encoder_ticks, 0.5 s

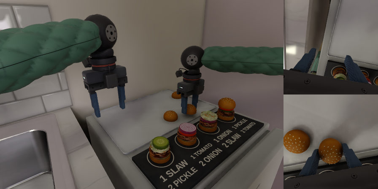R joints 35 36 -52 96 48 -92 33, 741 -212 37, 0 0 -100, 18 -98 0, 54. L joints 43 33 -58 104 53 -100 66, 715 119 136, 0 0 -100, 18 -98 0, 69. Torso joints 915. Base. Camera 304 190 337, 85 -37 -37, -41 -91 -5
2447,2457,1459,3136,2595,1001,2428,54,2537,2429,1393,3234,2652,915,2802,69,915,0,0,2048

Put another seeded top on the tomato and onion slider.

2445,2458,1458,3158,2597,988,2440,53,2537,2429,1393,3234,2652,915,2802,69,915,0,0,2048
